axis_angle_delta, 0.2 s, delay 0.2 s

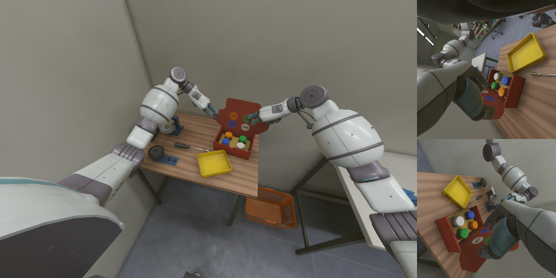R 758 -9 225, 47 24 -85, -40 92 4, 56, tips 21 20 153, 30 96 155, 6 96 154. L 753 267 214, 46 -32 -83, 48 87 -7, 56, tips 21 -20 153, 30 -96 154, 6 -97 154. Base. Head 22 46. Camera 138 30 681, 65 26 -72, 37 -93 0

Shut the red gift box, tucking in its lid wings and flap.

right position: 3.8 -1.2 0.0; rotation: 0.19 -0.36 0.91 14.8; gripper: 5.6; thumb: 0.0 0.0 0.0; index: 0.0 0.0 0.0
left position: 4.5 -3.8 0.7; rotation: -0.07 -0.38 -0.92 11.2; gripper: 5.6; thumb: 0.0 0.0 0.0; index: 0.0 0.0 0.0; middle: 0.0 0.0 0.0
base: 0.0 0.0 0.0
